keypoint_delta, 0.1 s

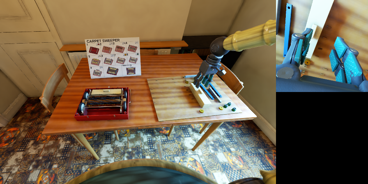R 392 464 550, -2 100 1, -98 -2 -18, 49. Base. Head -8 44. Camera 1371, 0 70 71, 100 0 0

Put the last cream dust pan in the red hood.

R524508500503499496502500505 B500500500
